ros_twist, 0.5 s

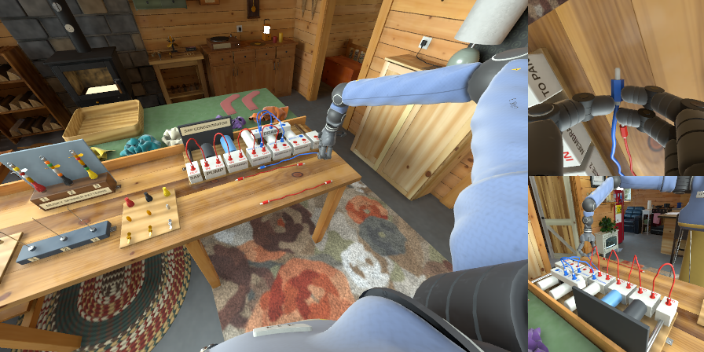R 842 -553 76, 15 -3 -99, -94 30 -15, 3, tips 0 -13 159, 15 15 160, -15 11 159. Base. Head -16 46. Camera 122 -17 762, 67 -19 -72, -28 -96 0

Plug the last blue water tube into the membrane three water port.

twist: {linear: {x: 0.000, y: 0.016, z: 0.091}, angular: {x: 0.64, y: -0.76, z: 0.07}}
gripper: {position: 0.000}
thumb: {thumb_x: 0.000, thumb_y: 0.018, thumb_z: -0.015}
index: {index_x: 0.000, index_y: -0.016, index_z: -0.010}
middle: {middle_x: 0.000, middle_y: -0.015, middle_z: -0.008}
cmd_vel: {linear: {x: 0.000, y: 0.000}, angular: {z: 0.002}}
head: {pan: 0.00, tilt: 0.00}
